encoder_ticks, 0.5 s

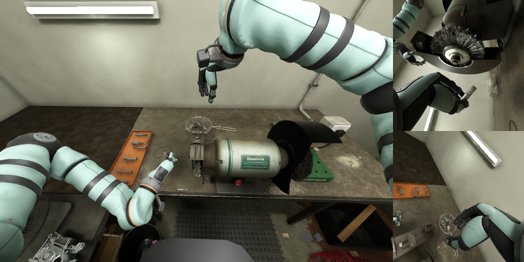R joints 102 47 -56 104 115 -106 89, 449 -17 368, 0 -1 -100, 91 42 -1, 28, tips 13 19 105, 18 60 106, 3 60 106. L joints 74 52 -116 137 -4 -120 118, 405 123 121, 89 13 -43, -41 66 -63, 6, tips 14 -30 105, 18 -49 106, 3 -48 105. Torso joints 324. Base. Head 2 40. Camera 103 4 551, 73 2 -68, 3 -100 0
3213,2586,1405,3234,3351,847,3062,28,13,19,105,18,60,106,3,60,106,2885,2636,725,3610,2007,687,3387,6,14,-30,105,18,-49,106,3,-48,105,324,0,0,2048,2068,2504

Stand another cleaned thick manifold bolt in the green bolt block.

3256,2375,1372,3080,3265,875,3069,28,13,19,105,18,59,106,3,60,106,3194,2709,563,3619,2022,943,3131,0,14,-47,99,17,-39,102,4,-40,101,323,0,0,2048,2068,2504
